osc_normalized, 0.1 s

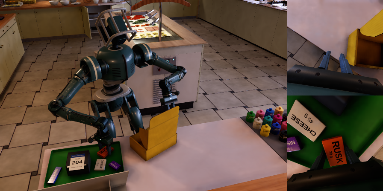R 393 -338 779, -1 0 -100, -96 -29 1, 59. L 465 147 880, 50 -8 -86, -4 -100 7, 30. Base. Camera 1406 -795 1790, -69 52 -50, 61 79 -2

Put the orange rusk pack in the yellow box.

[0.000, 0.000, 0.000, 0.000, 0.000, 0.000, -0.03, 0.000, 0.000, 0.000, 0.000, 0.000, 0.000, 0.46, 0.000, 0.000, 0.000]
